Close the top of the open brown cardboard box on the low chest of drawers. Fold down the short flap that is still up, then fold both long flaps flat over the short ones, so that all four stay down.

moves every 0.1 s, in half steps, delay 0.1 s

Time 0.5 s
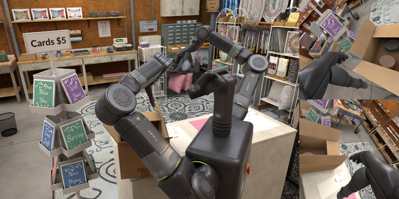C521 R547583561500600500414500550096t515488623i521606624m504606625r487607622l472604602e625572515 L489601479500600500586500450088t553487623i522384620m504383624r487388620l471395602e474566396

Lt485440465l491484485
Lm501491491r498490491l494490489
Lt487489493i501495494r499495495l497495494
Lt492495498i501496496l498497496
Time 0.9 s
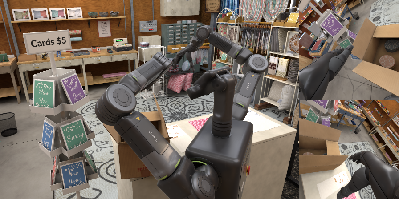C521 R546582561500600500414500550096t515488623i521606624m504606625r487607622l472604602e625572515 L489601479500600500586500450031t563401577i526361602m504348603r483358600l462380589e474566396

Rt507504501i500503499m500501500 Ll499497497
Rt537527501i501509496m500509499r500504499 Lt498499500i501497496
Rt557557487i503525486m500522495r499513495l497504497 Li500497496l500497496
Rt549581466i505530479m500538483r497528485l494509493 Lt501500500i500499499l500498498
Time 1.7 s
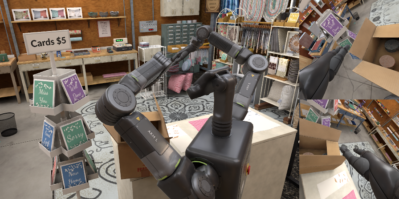C521 R546582561500600500414500550037t570593580i526638603m504650605r484640602l463617592e625572515 L489601479500600500586500450030t557397574i527356597m505347602r483355597l460378587e474566396

Rt492504499i501504496l499503496 Lt500500501
L504508502501504498500t501501500l499499499
Rt497501500i501503496 L512526507500512494500
Ri500503496l499502497 L524546516500524489500t496498500
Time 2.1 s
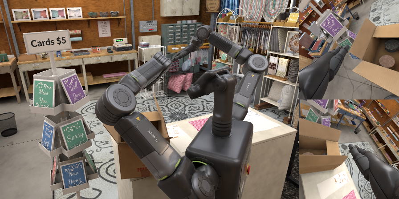C521 R546582561500600500414500550029t556603575i527642599m505653602r483645597l461621588e625572515 L489601479500600500586500449030t556396575i527355595m505347602r483355597l460376584e474567397

Ri500501499 L534564523502532486500t499499500
L539576527502536484500t495498500
L540578528503538482500t501500500
Ri500501499 L542578530503538482500t499500500e470554526
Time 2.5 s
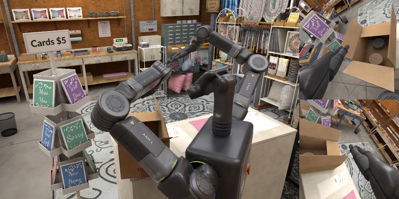C521 R546582561500600500414500550030t555604575i527644596m505653602r483645597l460621588e625572515 L496613483508600500575494434030t554396574i527355595m505347602r483355597l460376584e468574399

L542580528503538482500t502501500
L544580529502538484500
L547580528502538484500
L549574527502536484500t501500500
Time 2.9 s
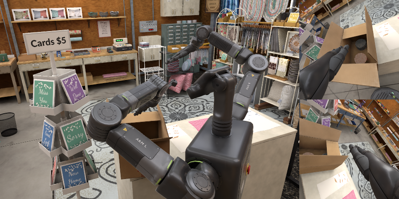C521 R546582561500600500414500550030t555604575i527645595m505653602r483645597l460621588e625572515 L505628489519598498555487417030t555396574i527355595m505347602r483355597l460376584e463585404

L552566522502534486500
R499498497 L556550517502530490500
L563530511503524493500
L564512503504520495500t501500500e516506528
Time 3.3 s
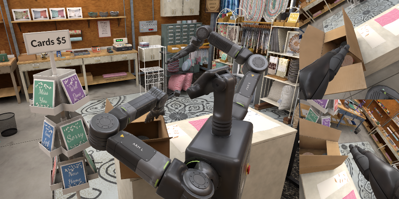C521 R546583561500600500414500550031t555604575i527645595m505653602r483645597l460621588e625572515 L515641494527596493533484407030t556396574i527355595m505347602r483355597l460376584e460597411

L561502493505516498500
L540498476504514502500t499500500
L517494453504512502500t497499500i500501501
L490492426502510501500i501500500
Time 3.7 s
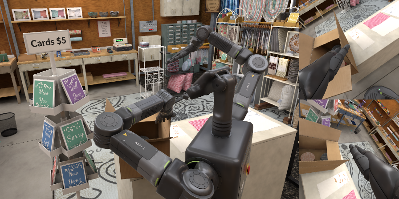C521 R546583561500600500414500550031t555604575i527645595m505653602r483645597l460621588e625572515 L526643494528596492522486403031t557397574i527355595m505347602r483355597l460376584e463597415

L471490403503510499500t499499500
L457492389503508499500t501500500i500501501
L453494383502506501500e451508389
L450498386502506501500t499500500e460512384
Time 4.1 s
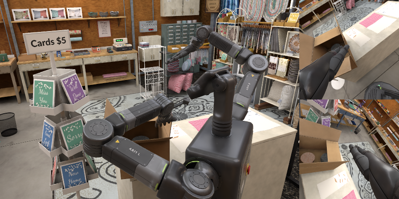C521 R546583561500600500414500550031t555604575i527645595m505653602r483645597l460621588e625572515 L523641477527596493515488402030t555396574i527355596m505347602r483355597l460376584e455598402

L447502387501506503500t499500500
L445514397501506503500t501500500
L445526410
L442542437500504500500
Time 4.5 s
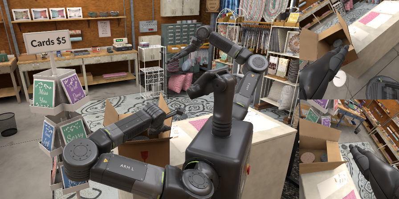C521 R546583561500600500414500550031t555604575i527645595m505653602r483645597l460621588e625572515 L513642456525597494512491401029t555396574i527356597m505347602r483355597l460376584e448602378

L441556465500504500500
L447558491
L458548508501502503500
L472528514
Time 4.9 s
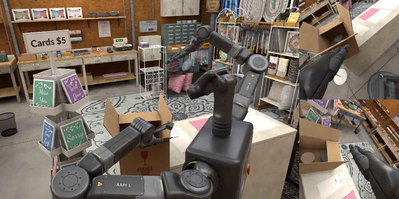C521 R546582561500600500414500550031t555604575i527645595m505653602r483645597l460621588e625572515 L503652447525597494510491401030t556396574i527356597m505347602r483355597l460376584e446613363

L485514509
hold
hold
hold
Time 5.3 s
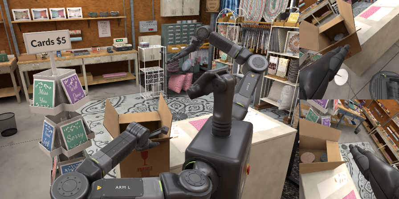C521 R546583561500600500414500550031t555604575i527645595m505653602r483645597l460621588e625572515 L500656450524597494509492401029t556396574i527356597m505347602r483355597l460376584e446616362

hold
hold
L497496497
Rl500503497
hold
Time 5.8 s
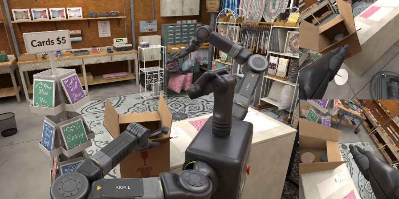C521 R546583561500600500414500550031t555604575i527645595m505653602r483645597l460621587e625572515 L500656449524597494509492401029t556396574i527356597m505347602r483355597l460376584e446616362

hold
L496502500
L485510515502500501500
Rl500499500 L471520533504502502500e498508514
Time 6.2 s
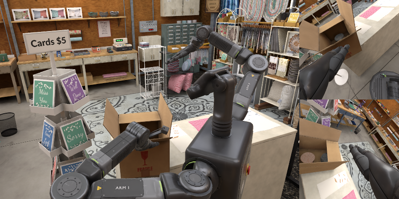C521 R546583561500600500414500550031t555604575i527645595m505653602r483645597l460624584e625572515 L499655449524597494509492401029t556396574i527356597m505347602r483355597l460376584e446616362

L462516554506502502500e497510529
Rl500499501 L460502566506502502500e496506540
L462482575507502503500e498498551
L463462584509502504500
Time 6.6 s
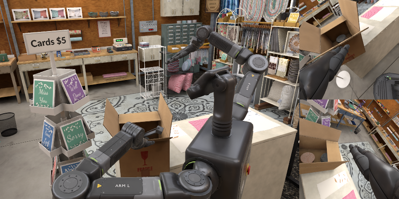C521 R546583561500600500414500550031t555604575i527645595m505653602r483645597l460623585e625572515 L493658458522597496508494401029t556396574i527356597m505347602r483355597l460376584e445618367

L463462593509504504500
L462472601507504503500m499500501
L462494608506504502500
L462516606505502504500m499500500
